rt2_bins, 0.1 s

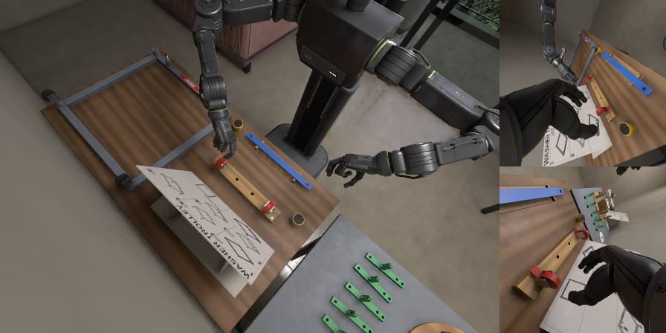R 585 -35 942, 42 -1 -91, 1 100 0, 43, tips 13 12 104, 20 67 105, 5 67 105, -8 33 55, -18 33 50. L 441 310 1039, 47 -2 -88, -8 100 -6, 43, tips 13 -12 104, 20 -67 105, 5 -67 105, -8 -34 55, -18 -33 51. Base. Camera 870 288 1671, -38 -26 -89, -69 72 8

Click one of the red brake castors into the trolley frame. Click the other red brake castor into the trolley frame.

0 128 128 128 128 128 128 119 128 128 128 128 128 128 128 128 128 128 128 128 128 128 128 128 128 128 128 128 128 119 128 128 128 128 128 128 128 128 128 128 128 128 128 128 128 127 129 128
